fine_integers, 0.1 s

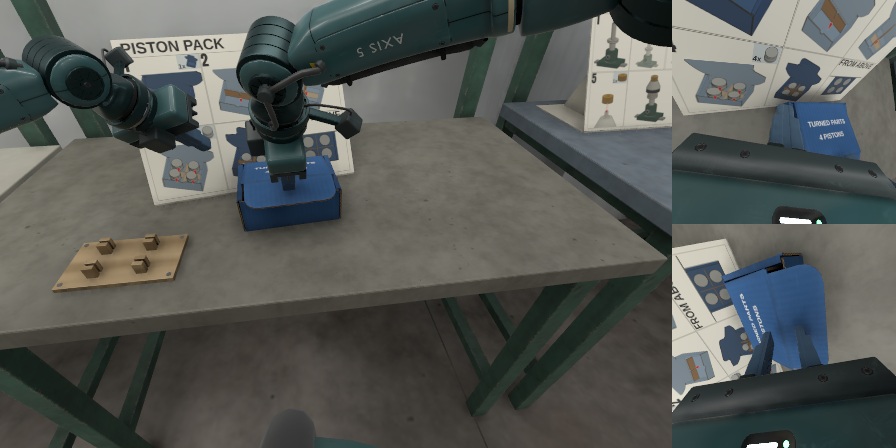R 550 13 935, 49 3 -87, -87 -7 -49, 30. L 642 157 952, 60 -37 -71, -18 -92 34, 0. Base. Head -7 40. Camera 113 -11 1193, 76 -10 -65, -13 -99 0
54967,1275,93519,-20048,18552,-4956,3042,64155,15736,95160,25908,-771,9298,0,0,0,0,-1265,7035

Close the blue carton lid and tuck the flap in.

55003,1267,93470,-20045,18551,-4955,3042,66076,13775,94336,25542,-1089,7852,245,-2,2,0,-1246,7027
